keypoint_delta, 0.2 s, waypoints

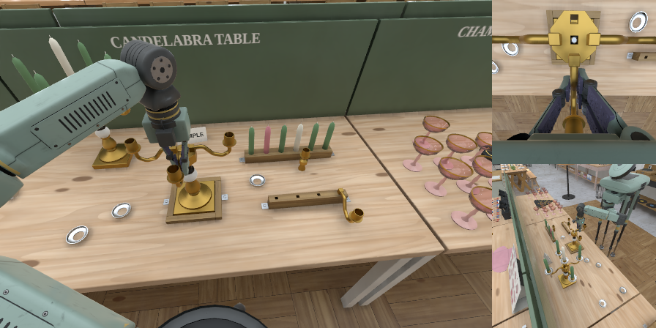R -163 393 397, 1 100 2, 99 -1 11, 10. Base. Camera 1353, 0 70 71, 100 0 0

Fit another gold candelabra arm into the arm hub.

R500506500510500501490500499 B500500500
